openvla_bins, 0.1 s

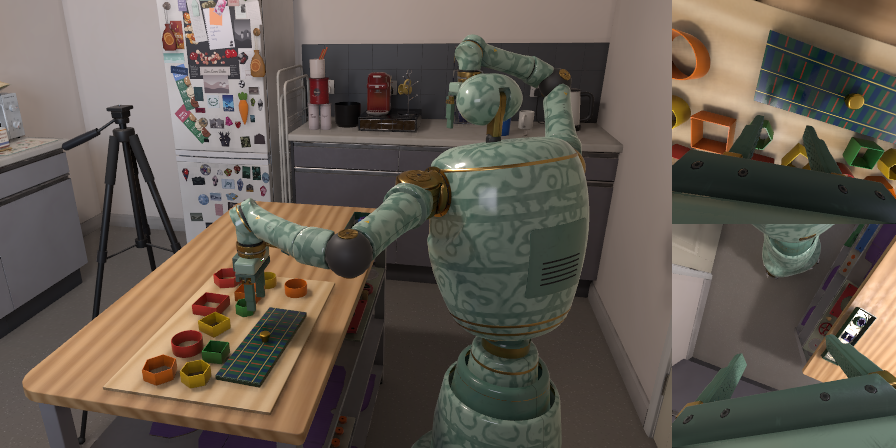R 398 -312 1621, 1 93 36, -89 17 -42, 110. L -193 180 1272, 2 93 37, -20 37 -91, 55. Base. Camera 695, -2 -93 -36

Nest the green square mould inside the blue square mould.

128 128 128 128 128 128 255 120 135 113 128 128 128 128 128 128 128
